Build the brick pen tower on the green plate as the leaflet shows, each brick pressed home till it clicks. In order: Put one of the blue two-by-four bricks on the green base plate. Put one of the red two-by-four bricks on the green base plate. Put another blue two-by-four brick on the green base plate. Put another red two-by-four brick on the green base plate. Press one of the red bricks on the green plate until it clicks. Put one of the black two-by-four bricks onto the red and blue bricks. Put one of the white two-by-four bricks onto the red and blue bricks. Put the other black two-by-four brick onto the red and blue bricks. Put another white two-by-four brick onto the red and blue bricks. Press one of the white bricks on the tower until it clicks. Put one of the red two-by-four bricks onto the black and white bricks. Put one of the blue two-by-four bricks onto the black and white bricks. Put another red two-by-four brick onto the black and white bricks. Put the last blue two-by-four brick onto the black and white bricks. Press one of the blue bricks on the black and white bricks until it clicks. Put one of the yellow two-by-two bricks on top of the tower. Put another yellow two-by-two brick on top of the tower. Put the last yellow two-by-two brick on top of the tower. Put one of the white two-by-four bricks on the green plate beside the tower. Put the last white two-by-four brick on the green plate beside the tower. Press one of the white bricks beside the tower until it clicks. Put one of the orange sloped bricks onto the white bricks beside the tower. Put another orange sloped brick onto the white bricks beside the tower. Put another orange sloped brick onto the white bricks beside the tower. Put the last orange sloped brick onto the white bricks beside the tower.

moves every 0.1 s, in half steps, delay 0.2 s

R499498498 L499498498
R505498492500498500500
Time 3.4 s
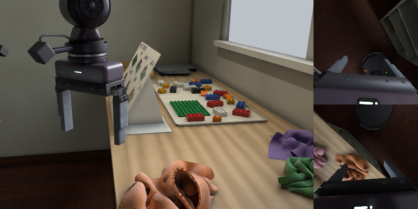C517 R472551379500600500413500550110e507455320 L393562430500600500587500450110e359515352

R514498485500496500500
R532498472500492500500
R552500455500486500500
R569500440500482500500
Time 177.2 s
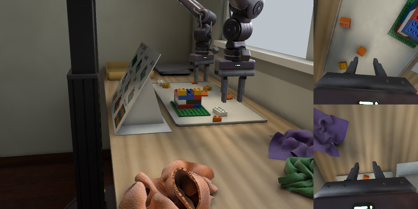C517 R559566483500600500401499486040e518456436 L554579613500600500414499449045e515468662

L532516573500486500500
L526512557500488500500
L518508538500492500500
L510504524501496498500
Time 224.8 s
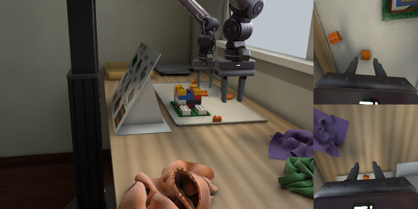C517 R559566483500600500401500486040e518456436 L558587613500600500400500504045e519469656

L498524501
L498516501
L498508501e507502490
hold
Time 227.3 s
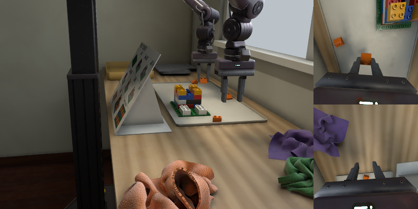C517 R559566483500600500401500486040e518456436 L554575605500600500400500501030e520465658

L459478410500494500500
L456482411500494500500
L456482411500494500500
L456482411500494500500
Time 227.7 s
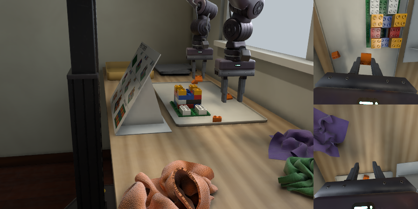C517 R559566483500600500401500486040e518456436 L546569585500600500400500496030e525467650

L458482412500494500500e524512430
L456486411499492502500e526502420
L458492412500492500500e526496414
L460502418498494499500e515506417
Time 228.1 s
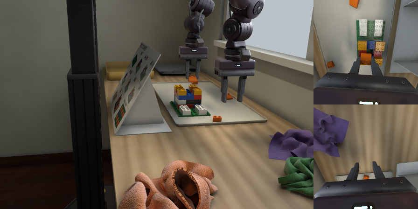C517 R559566483500600500401500486040e518456436 L536565565500600500400500491030e530471636

L465516430498496499500
L475540456500498500500
L487560480500498500500
L495566495
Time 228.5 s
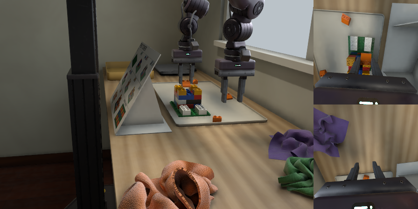C517 R559566483500600500401500486040e518456436 L528567547500600500401500487030e533472618

L498560499
L499542502e485526496
L499524502
L498510501
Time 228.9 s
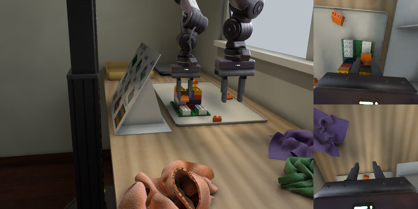C517 R559566483500600500401500486040e518456436 L528581546500600500401500486030e530479613

L498502501
hold
hold
hold
hold
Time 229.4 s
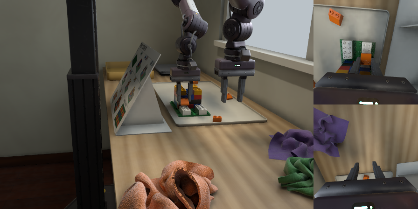C517 R559566483500600500401500486040e518456436 L528584546500600500401500486030e528482613

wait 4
L498502501
L495506503
L495506503
L498506501
L499508502
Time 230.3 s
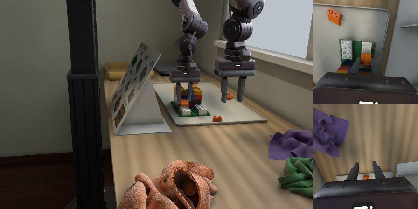C517 R559566483500600500401500486040e518456436 L527585546500600500401500486030e528482612

L498508501
L498510501
L498516501
L498518501
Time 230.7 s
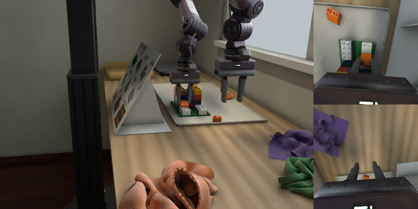C517 R559566483500600500401500486040e518456436 L528586546500600500401500487030e528483612

L498518501
hold
hold
hold
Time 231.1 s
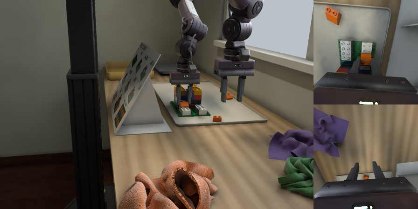C517 R559565483500600500401500486040e518456436 L528587546500600500401500487030e528483612

hold
hold
L498510501
L498502501500500500510
L498500501
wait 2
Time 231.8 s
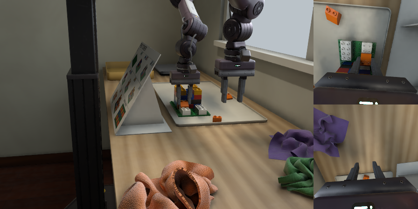C517 R559566483499600500401499486040e518457436 L528587546500600500401500487030e528483612

hold
hold
L498498501
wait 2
L498488501
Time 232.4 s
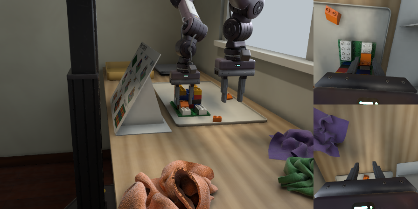C517 R559566483500600500401500486040e518456436 L528587546500600500401500487040e528483612

L498474501
L499452502
L501438504500500500505
L514440516500498500500e517468521
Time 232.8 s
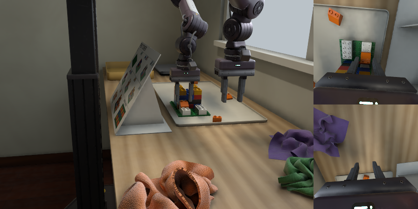C517 R559566483500600500401500486040e518456436 L527584546500600500401500487040e528482613

L530452533500494500500e516466531
L548472551500492500500
L563488563500492500500
L568498571500490500500
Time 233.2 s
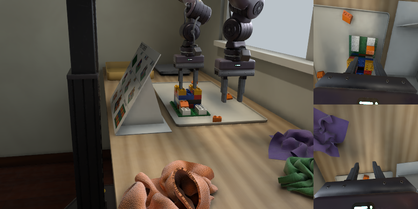C517 R559566483500600500401500486040e518456436 L533571551500600500401500484045e532476618

L569504571500488500500
L569510567500490500500
L569510567500490500500
L568510569501490498500e497486524
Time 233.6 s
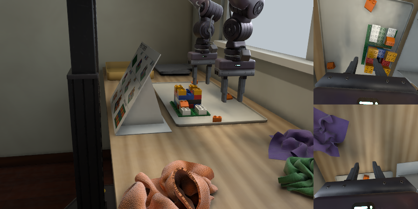C517 R559566483500600500401500486040e518456436 L548571566500600500403500476045e531472630

L568512571501490498500e499486518
L568514569498490499500e499492512
L568514569498490499500
L564520568501490498500
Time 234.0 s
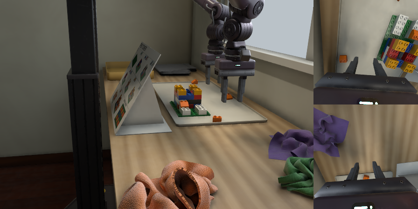C517 R559566483500600500401500486040e518456436 L562573579500600500405500469045e531469636

L560526560501490498500
L547532548500492500500
L534534534500494500500
L517528519
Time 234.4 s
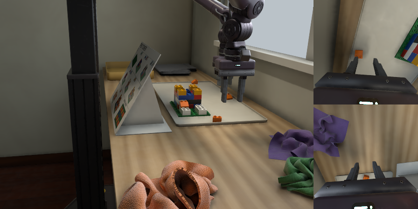C517 R559566483500600500401500486040e518456436 L579579595500600500408500461045e530470636

L504518509
L497510503
L498502501
hold
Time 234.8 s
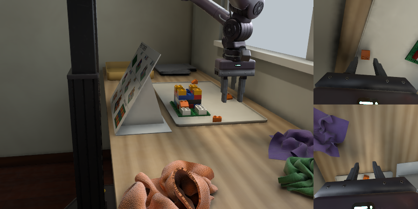C517 R559566483500600500401500486040e518456436 L583585599500600500408500460045e530473631

hold
hold
L498506501
L498518501
L498526501
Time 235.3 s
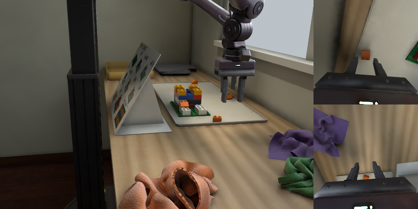C517 R559566483500600500401500486040e518456436 L583585598500600500408500460045e530473631

L499528502
L498524501
L498516501
hold
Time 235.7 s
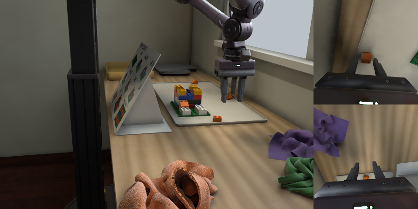C517 R559566483500600500401500486040e518456436 L583591598500600500408500460045e530477626

L497500503
L497498503501500498460
L496498501501500498460
L496498501500498500460
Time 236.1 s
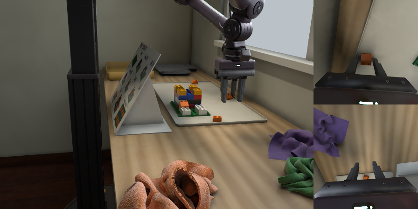C517 R559566483500600500401500486040e518456436 L583593598500600500408500460045e529478624

hold
L498498501
L498498501500500500464
hold
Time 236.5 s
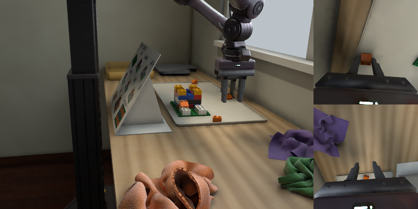C517 R559566483500600500401500486040e518456436 L583593598500600500409500459031e529478624

hold
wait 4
L494486498500502500500
L488472490
L476458475500504500500
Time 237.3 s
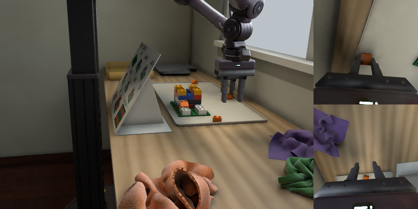C517 R559566483500600500401500486040e518456436 L583593598500600500409500459030e529478624

L460448456500508500500e508470531
L450446442500510500500
L440450431499512502500
L440454425500512500500
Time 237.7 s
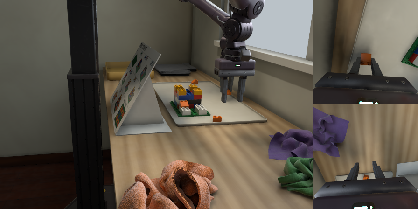C517 R559566483500600500401499486040e518456436 L579585592501600500407501462030e530473631

L438460425500512500500
L438462425498512501500
L438462425499512502500
L436466424500512500500e512494458
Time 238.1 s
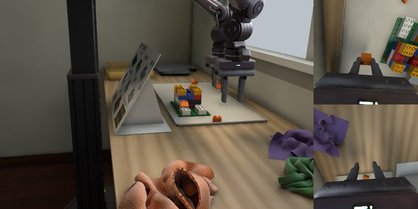C517 R559566483500600500401500486040e518456436 L565575576501600500404501471030e532470632

L436470424500512500500
L439482427500512500500
L445498435500512500500
L462524456500508500500
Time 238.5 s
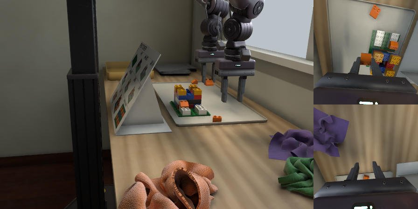C517 R559566483500600500401500486040e518456436 L552567559500600500402500480030e534469624

L479550478
L491564493
L498564501
L498548501
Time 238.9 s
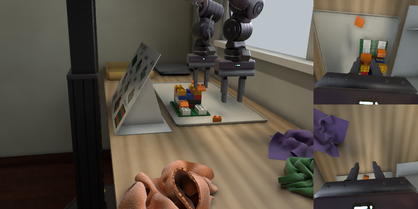C517 R559566483500600500401500486040e518456436 L543572548500600501401500486030e533474615

L498526501
L498510501
hold
hold
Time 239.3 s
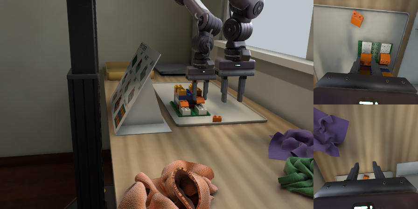C517 R559566483500600500401500486040e518456436 L543583548500600500401500486030e530479612

hold
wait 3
L498502501500502500500
L499506502
L498508501
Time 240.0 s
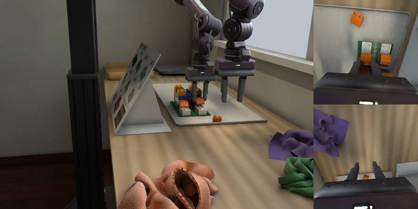C517 R559566483500600500401500486040e518456436 L543584548500600500401500486030e530479612

L498508501
L498508501
L498508501
L498510501
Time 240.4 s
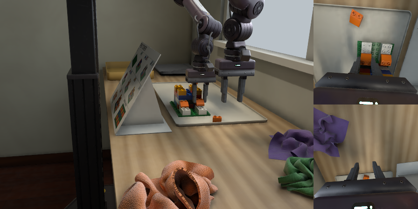C517 R559566483500600500401500486040e518456436 L543586548500600500401500487030e529480612

L498516501
L498516501
L498518501
hold
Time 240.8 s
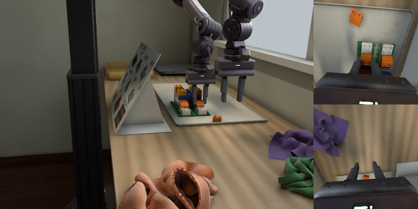C517 R559565483500600500401500486040e518456436 L543587548500600500401500487030e529481611

hold
hold
hold
hold
L498510501
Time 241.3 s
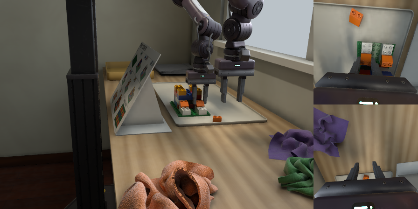C517 R559566483500600500401500486040e518456436 L543587548500600500401500487030e529481611

L498502501498500499510
L498500501
Le504494495
hold
hold
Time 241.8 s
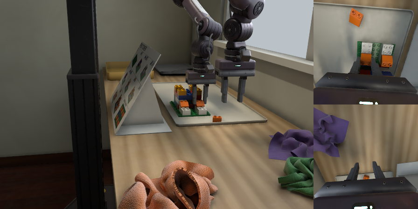C517 R559566483500600500401499486040e518456436 L543587548500600500401500487030e529481611

hold
hold
hold
L498486501
L498470501
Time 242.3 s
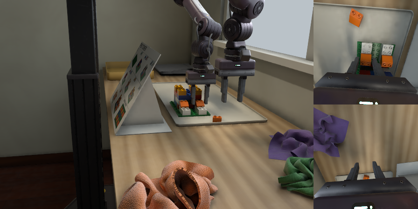C517 R559566483500600500401500486040e518456436 L543587548500600500401500487040e529480611

L499450502
L498436506500498500505
L501438527502492501500
L500452552502484501500
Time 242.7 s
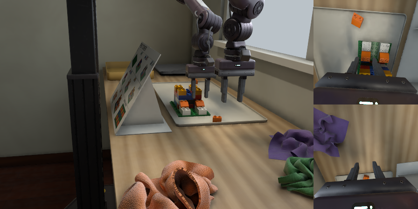C517 R559566483500600500401500486040e518456436 L543581548500600499401500487040e531477613

L503472578500474500500
L507488595500468500500
L507502602500466500500e480490586
L505508601500466500500e475490582
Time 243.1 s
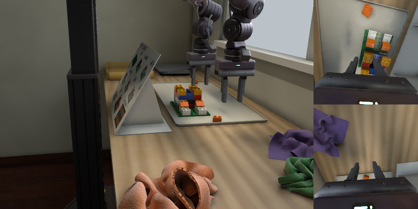C517 R559566483500600500401500486040e518456436 L545570561500600500404500471045e532473626

L505510601500466500500e468492578
L508510600500466500500
L507512602500466500500
L505512601500466500500
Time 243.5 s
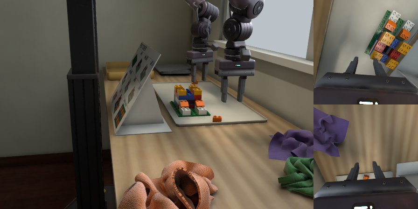C517 R559566483500600500401500486040e518456436 L546571581500600500413500450045e526471645

L505512603500464500500
L507510602500466500500
L507510602500466500500e460484545
L505512601500466500500e462484539
